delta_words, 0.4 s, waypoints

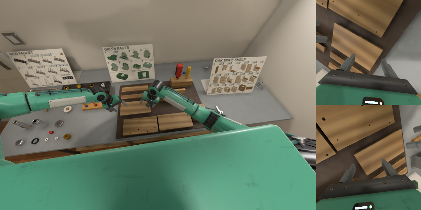R -79 663 412, -34 94 4, -93 -34 12, 80. L -272 667 388, 30 94 13, -87 33 -36, 80. Base. Head -9 58. Camera 762, 0 85 52, 100 0 0

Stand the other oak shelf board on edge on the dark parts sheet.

R left 1 down 2 near 1 tipaway 0 L left 1 down 2 near 1 tipaway 0 B500500500
